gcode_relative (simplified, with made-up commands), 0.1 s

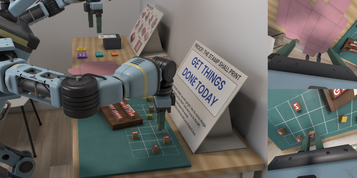R 559 -447 54, 2 0 -100, 36 93 1, 17. L 520 137 273, 0 0 -100, 0 -100 0, 110. Base. Camera 74 -1271 620, 38 83 -41, 91 -42 1

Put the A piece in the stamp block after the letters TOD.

T1 G91 G1 X-5.4 Y10.2 Z11.7 A0.0 B0.0 C4.9 S14.4
